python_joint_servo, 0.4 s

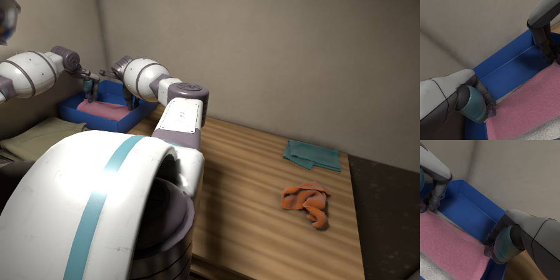R joints 98 2 -88 50 55 -61 60, 941 150 77, -5 9 -99, 100 -4 -5, 0, tips 22 46 153, 30 66 155, 5 62 154. L joints 85 35 -57 57 55 -62 7, 964 358 80, -4 10 -99, -99 15 6, 0, tips 22 -45 154, 31 -65 156, 6 -64 154. Torso joints 516. Base. Camera -105 -283 683, 81 2 -58, 9 -99 9
right.servo_j([1.706, 0.029, -1.529, 0.864, 0.963, -1.070, 1.040])
right.gripper.move(0.000)
right.move_thumb(0.022, 0.046, 0.153)
right.move_index(0.030, 0.066, 0.155)
right.move_middle(0.005, 0.062, 0.154)
left.servo_j([1.481, 0.610, -0.997, 0.994, 0.958, -1.084, 0.121])
left.gripper.move(0.000)
left.move_thumb(0.022, -0.045, 0.154)
left.move_index(0.031, -0.065, 0.156)
left.move_middle(0.006, -0.064, 0.154)
torso.move(0.516)
base.move(0.000, 0.000, 0.000)

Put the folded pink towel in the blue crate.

right.servo_j([1.718, 0.072, -1.548, 0.970, 0.865, -1.052, 1.141])
right.move_thumb(0.025, 0.080, 0.138)
right.move_index(0.028, 0.040, 0.143)
right.move_middle(0.007, 0.051, 0.148)
left.servo_j([1.458, 0.642, -0.975, 1.066, 0.921, -1.015, 0.167])
left.move_thumb(0.026, -0.083, 0.137)
left.move_index(0.028, -0.038, 0.143)
left.move_middle(0.007, -0.054, 0.148)
